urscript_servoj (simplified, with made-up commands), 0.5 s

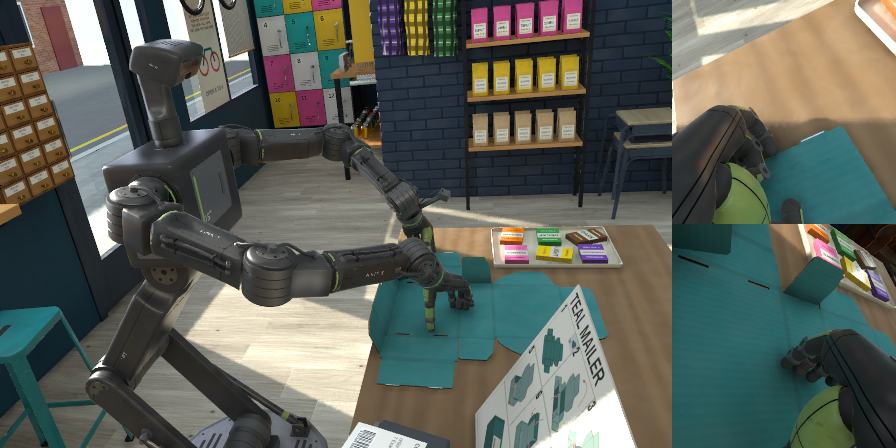R joints 75 21 -91 61 97 -42 -26, 605 -39 836, 2 1 -100, 52 86 2, 86, tips 12 -6 123, 21 95 126, 4 95 124, -12 96 122, -28 95 107. L joints 82 34 -105 82 59 -83 152, 571 252 823, 27 -20 -94, 0 -98 21, 27, tips 17 -19 106, 16 -78 108, 6 -44 75, -10 -40 67, -22 -39 59. Torso joints 411. Base. Camera 662 -1069 1523, -24 89 -40, 97 21 -12
right: servoj([1.3146, 0.3608, -1.5868, 1.0599, 1.6885, -0.7389, -0.4584])
right: rq_move(27)
right: set_thumb([0.012, -0.006, 0.123])
right: set_index([0.021, 0.095, 0.126])
right: set_middle([0.004, 0.095, 0.124])
right: set_ring([-0.012, 0.096, 0.122])
right: set_little([-0.028, 0.095, 0.107])
left: servoj([1.4265, 0.5987, -1.8248, 1.4234, 1.0354, -1.4403, 2.6564])
left: rq_move(184)
left: set_thumb([0.017, -0.019, 0.106])
left: set_index([0.016, -0.078, 0.108])
left: set_middle([0.006, -0.044, 0.075])
left: set_ring([-0.010, -0.040, 0.067])
left: set_little([-0.022, -0.039, 0.059])
set_torso([0.411])
set_base([0.000, 0.000, 0.0000])

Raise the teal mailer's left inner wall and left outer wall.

right: servoj([1.2846, 0.3595, -1.5879, 1.0430, 1.6959, -0.7279, -0.4818])
right: rq_move(35)
right: set_thumb([0.015, -0.002, 0.124])
right: set_middle([0.004, 0.097, 0.125])
right: set_ring([-0.012, 0.097, 0.122])
right: set_little([-0.028, 0.097, 0.106])
left: servoj([1.4133, 0.7633, -1.7431, 1.4892, 1.1846, -1.2071, 2.4885])
left: rq_move(193)
left: set_index([0.016, -0.070, 0.108])
left: set_little([-0.021, -0.039, 0.059])
set_base([0.000, 0.000, -0.0005])
